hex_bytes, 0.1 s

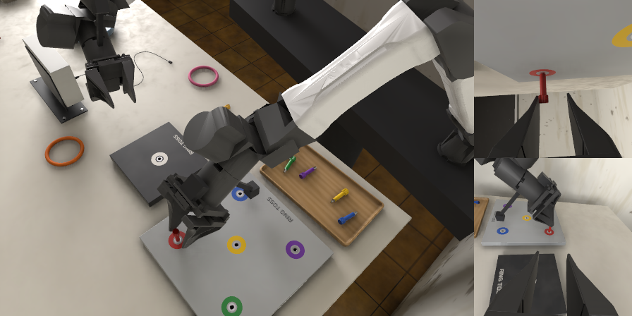R -185 439 441, 42 36 -83, -87 -9 -49, 36. L -71 552 235, -64 57 -52, 64 3 -77, 36. Camera 1406, 3 81 59, 100 -4 0

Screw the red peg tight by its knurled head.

8008007FF80080080086381D7E17F76758076F8874
